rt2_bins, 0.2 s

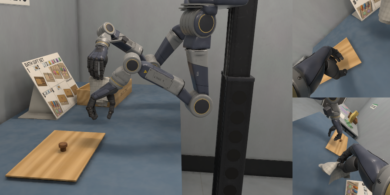R 481 27 213, 1 11 -99, 8 99 11, 0, tips 13 36 125, 21 50 126, 4 53 125, -13 47 122, -27 48 109. L 425 250 107, 0 1 -100, -100 -2 0, 36, tips 15 -22 124, 21 -72 125, 4 -73 125, -13 -73 121, -27 -75 109. Base. Camera 172 1344 475, 8 -96 -26, -100 -8 2

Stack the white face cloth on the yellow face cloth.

0 128 128 128 128 128 128 255 128 128 128 128 128 128 128 128 128 128 128 128 128 128 128 128 128 128 128 128 128 160 128 128 128 128 128 128 128 128 128 128 128 128 128 128 128 141 89 128
